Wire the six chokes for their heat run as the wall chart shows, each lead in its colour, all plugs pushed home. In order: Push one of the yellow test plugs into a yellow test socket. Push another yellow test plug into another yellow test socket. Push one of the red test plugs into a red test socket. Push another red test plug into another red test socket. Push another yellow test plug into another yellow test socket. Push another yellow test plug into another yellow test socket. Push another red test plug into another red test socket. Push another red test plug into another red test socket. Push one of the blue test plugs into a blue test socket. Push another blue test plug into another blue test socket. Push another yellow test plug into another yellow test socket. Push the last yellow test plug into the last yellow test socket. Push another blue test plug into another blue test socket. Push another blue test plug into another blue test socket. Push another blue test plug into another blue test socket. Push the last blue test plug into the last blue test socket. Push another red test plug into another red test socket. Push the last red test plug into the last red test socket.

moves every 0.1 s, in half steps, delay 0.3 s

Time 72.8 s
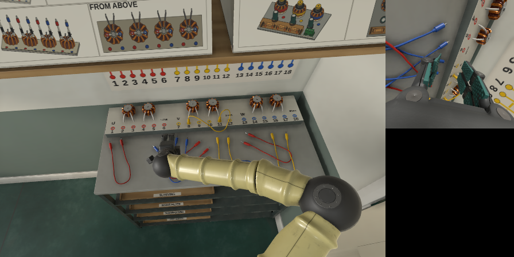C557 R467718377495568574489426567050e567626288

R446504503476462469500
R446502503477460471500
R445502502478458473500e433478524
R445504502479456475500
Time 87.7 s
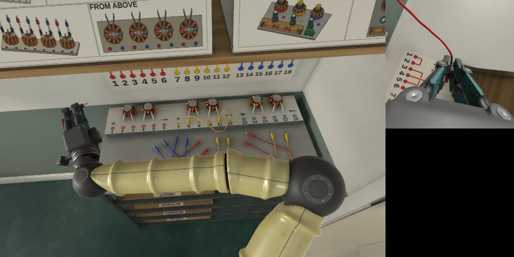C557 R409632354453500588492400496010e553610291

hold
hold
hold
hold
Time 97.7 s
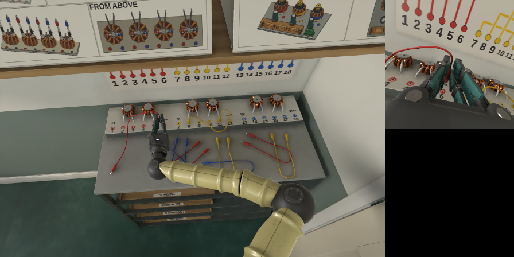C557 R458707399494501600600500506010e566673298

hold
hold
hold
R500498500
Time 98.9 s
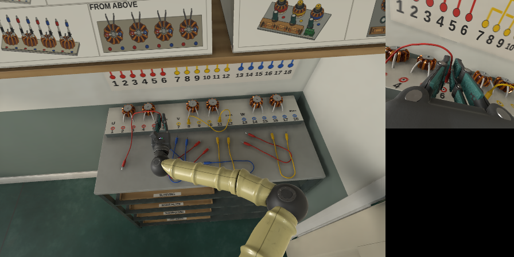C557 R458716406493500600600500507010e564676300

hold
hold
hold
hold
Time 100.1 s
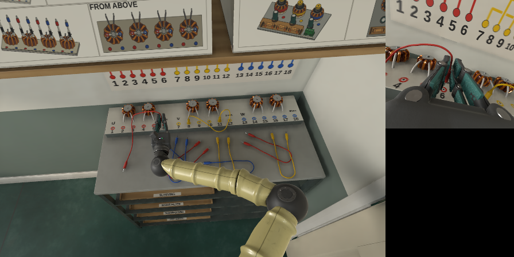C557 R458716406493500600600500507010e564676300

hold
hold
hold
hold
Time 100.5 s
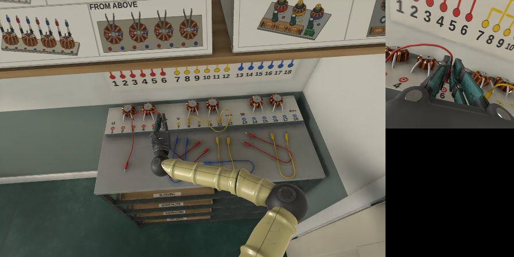C557 R458716406493500600600500507010e564676300

hold
hold
hold
hold
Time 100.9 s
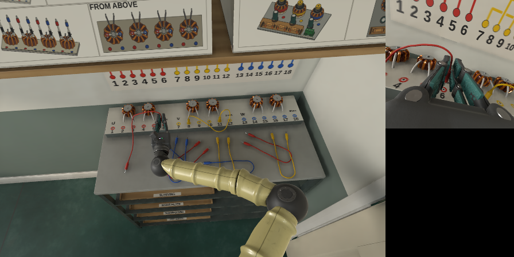C557 R458716406493500600600500507010e564676300

hold
hold
hold
hold
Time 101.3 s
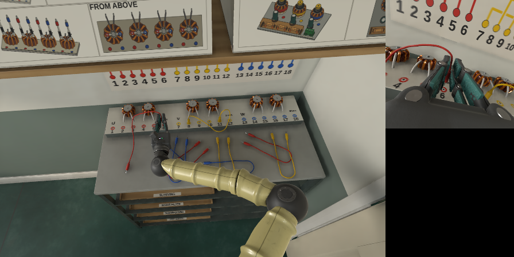C557 R458716406493500600600500507010e564676300

hold
hold
hold
hold
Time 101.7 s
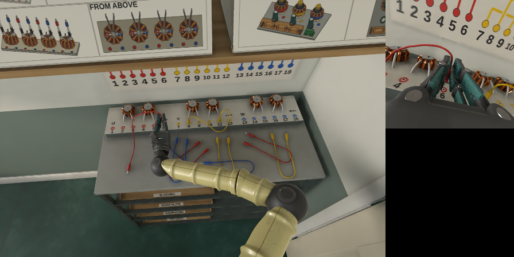C557 R458716406493500600600500507010e564676300

hold
hold
hold
hold
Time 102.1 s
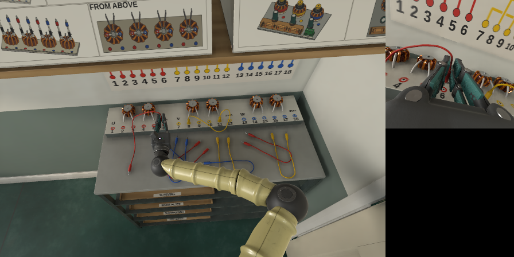C557 R458716406493500600600500507010e564676300

hold
hold
hold
hold
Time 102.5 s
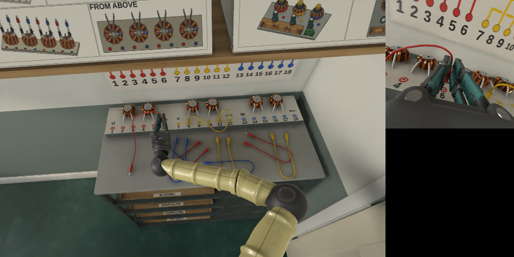C557 R458716406493500600600500507010e564676300

hold
hold
hold
hold
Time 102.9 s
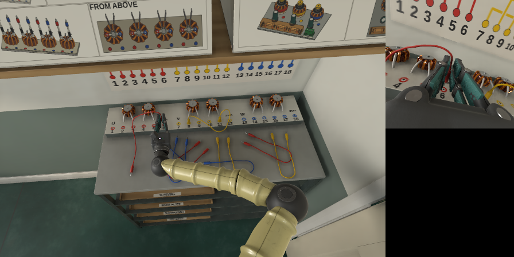C557 R458716406493500600600500507010e564676300

hold
hold
hold
hold
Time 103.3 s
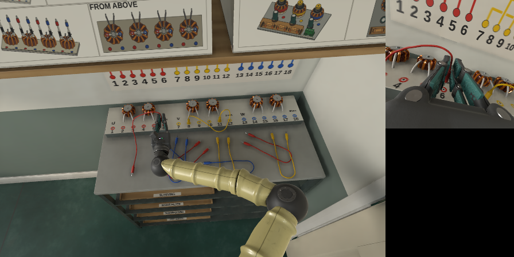C557 R458716406493500600600500507010e564676300

hold
hold
hold
hold
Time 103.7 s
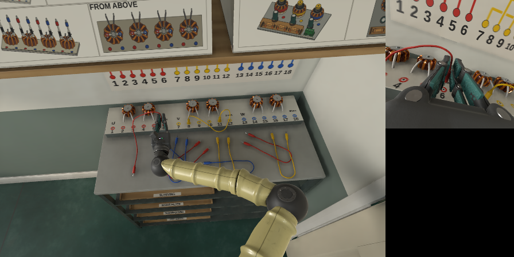C557 R458716406493500600600500507010e564676300

hold
hold
hold
hold
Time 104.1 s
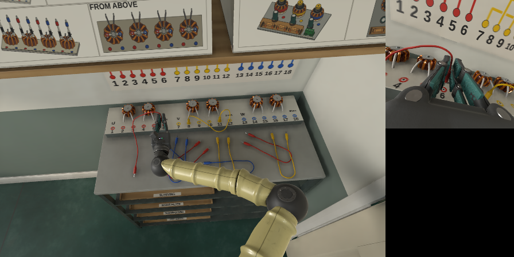C557 R458716406493500600600500507010e564676300

hold
hold
hold
hold
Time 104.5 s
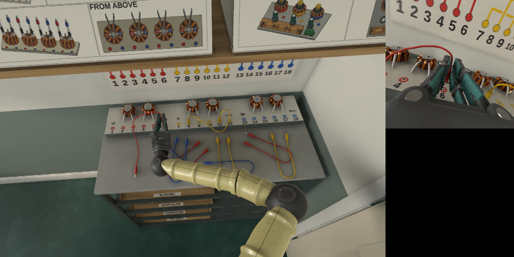C557 R458716406493500600600500507010e564676300

hold
hold
hold
hold
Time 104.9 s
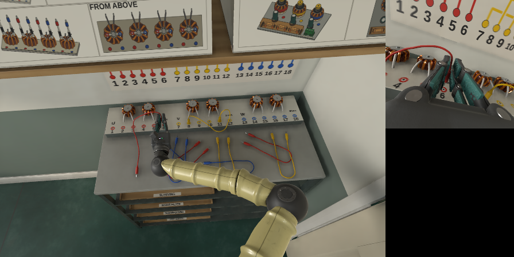C557 R458716406493500600600500507010e564676300

hold
hold
hold
hold
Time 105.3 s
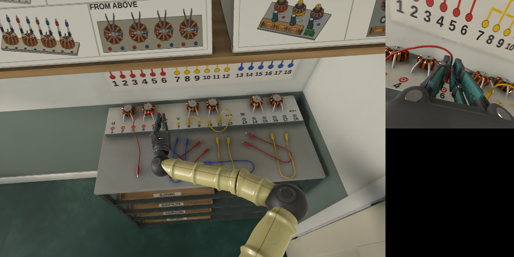C557 R458716406493500600600500507010e564676300

hold
hold
hold
hold
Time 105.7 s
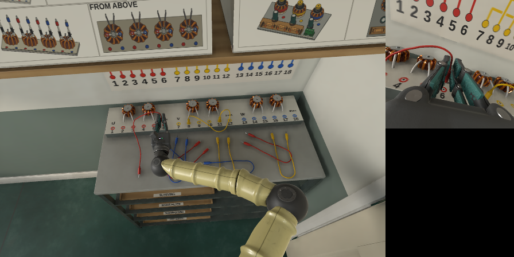C557 R458716406493500600600500507010e564676300

hold
hold
hold
hold
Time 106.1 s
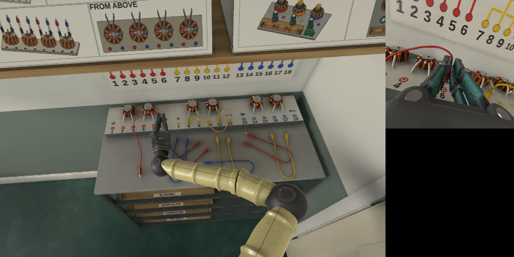C557 R458716406493500600600500507010e564676300

hold
hold
hold
hold
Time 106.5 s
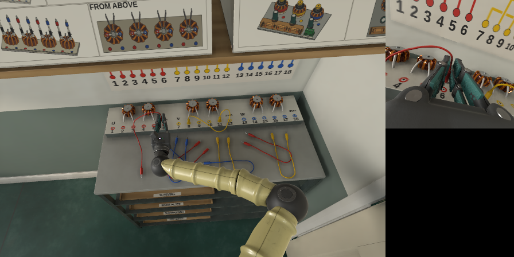C557 R458716406493500600600500507010e564676300

hold
hold
hold
hold
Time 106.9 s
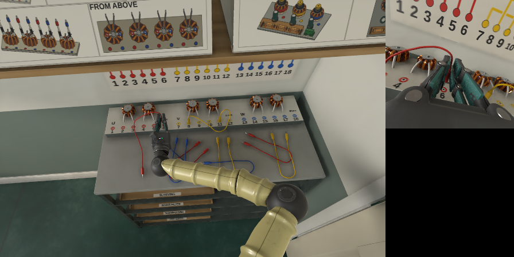C557 R458716406493500600600500507010e564676300

hold
hold
hold
hold
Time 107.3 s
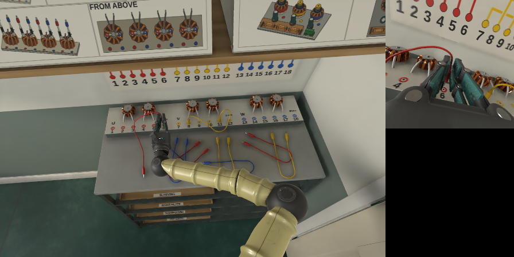C557 R458716406493500600600500507010e564676300

hold
hold
hold
hold
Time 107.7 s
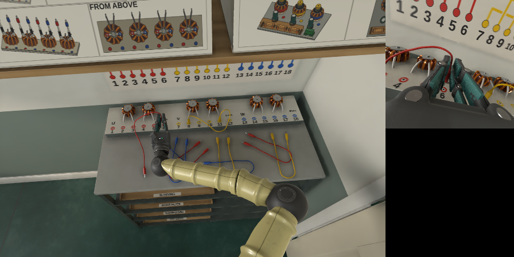C557 R458716406493500600600500507010e564676300

hold
hold
hold
hold
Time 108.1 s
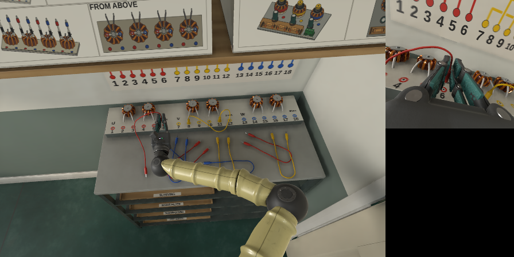C557 R458716406493500600600500507010e564676300

hold
hold
hold
hold
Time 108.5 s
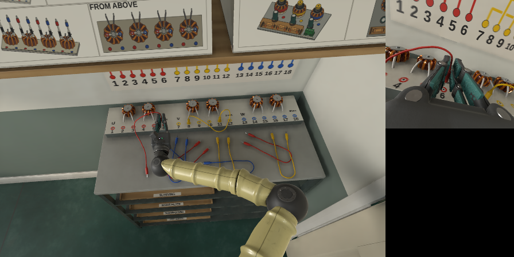C557 R458716406493500600600500507010e564676300

hold
hold
hold
hold
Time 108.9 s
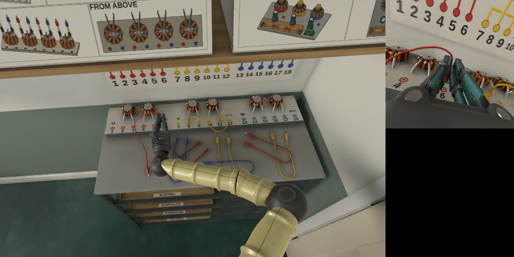C557 R458716406493500600600500507010e564676300

hold
hold
hold
hold
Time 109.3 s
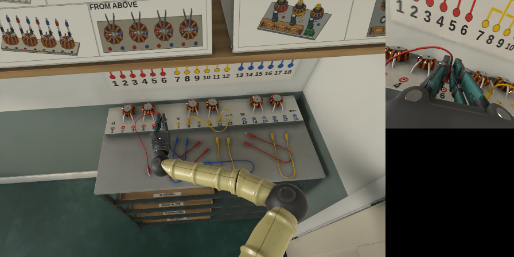C557 R458716406493500600600500507010e564676300

hold
hold
hold
hold
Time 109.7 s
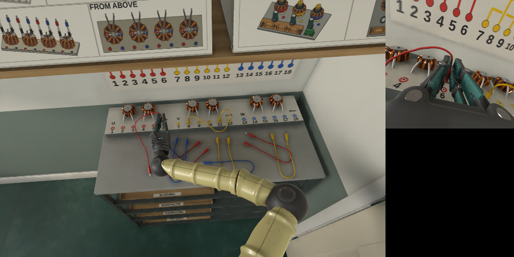C557 R458716406493500600600500507010e564676300

hold
hold
hold
hold
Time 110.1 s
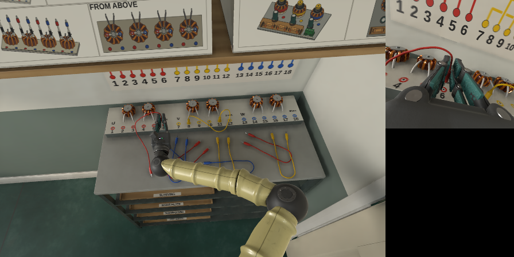C557 R458716406493500600600500507010e564676300

hold
hold
hold
hold
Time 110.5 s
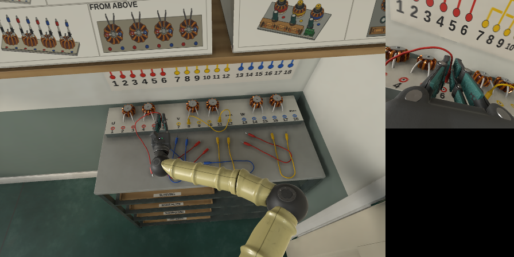C557 R458716406493500600600500507010e564676300

hold
hold
hold
hold
